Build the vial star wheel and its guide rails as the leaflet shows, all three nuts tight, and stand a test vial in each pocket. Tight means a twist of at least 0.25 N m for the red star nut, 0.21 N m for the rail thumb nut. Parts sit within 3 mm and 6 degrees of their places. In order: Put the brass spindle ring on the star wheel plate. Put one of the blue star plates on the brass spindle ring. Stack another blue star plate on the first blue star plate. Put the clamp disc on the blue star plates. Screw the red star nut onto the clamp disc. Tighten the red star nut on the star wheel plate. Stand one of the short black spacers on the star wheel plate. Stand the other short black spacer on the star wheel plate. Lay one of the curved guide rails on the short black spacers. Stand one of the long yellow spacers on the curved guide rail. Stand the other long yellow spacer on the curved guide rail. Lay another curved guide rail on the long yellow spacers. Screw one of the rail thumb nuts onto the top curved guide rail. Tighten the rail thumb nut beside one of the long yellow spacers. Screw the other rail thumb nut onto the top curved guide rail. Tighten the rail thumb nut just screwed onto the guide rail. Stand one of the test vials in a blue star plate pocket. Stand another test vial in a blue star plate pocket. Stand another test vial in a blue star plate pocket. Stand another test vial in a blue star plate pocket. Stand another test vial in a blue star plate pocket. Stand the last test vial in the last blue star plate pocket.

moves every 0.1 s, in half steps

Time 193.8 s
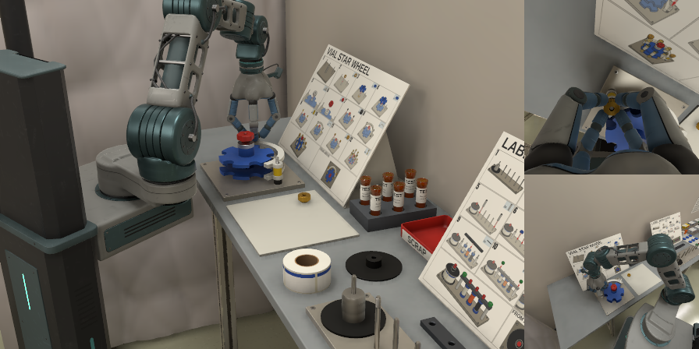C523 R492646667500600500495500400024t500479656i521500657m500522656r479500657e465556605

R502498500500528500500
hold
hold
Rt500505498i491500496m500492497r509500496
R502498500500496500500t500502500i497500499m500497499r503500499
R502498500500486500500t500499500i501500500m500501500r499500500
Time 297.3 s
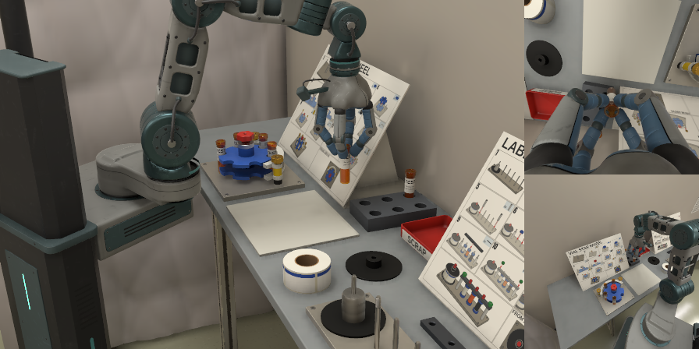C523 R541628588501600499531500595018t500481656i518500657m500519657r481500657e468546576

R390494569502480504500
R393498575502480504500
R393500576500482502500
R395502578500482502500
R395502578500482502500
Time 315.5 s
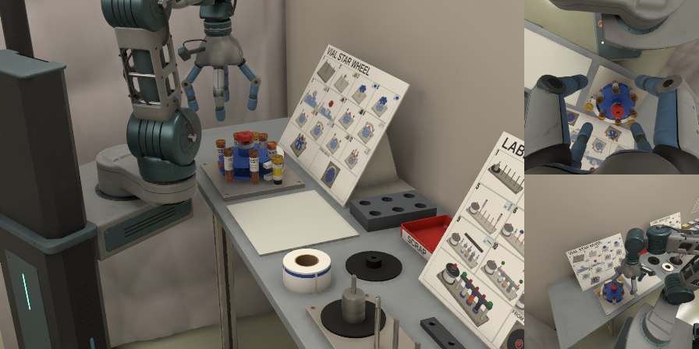C523 R476614626500600500502500600110t500435657i564500657m500564658r436500658e446545560

hold
hold
hold
hold
hold
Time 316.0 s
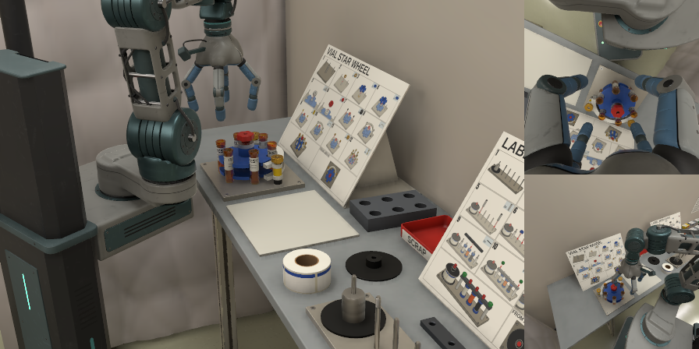C523 R476614626500600500502500600110t500435657i564500657m500564658r436500658e446545560

done
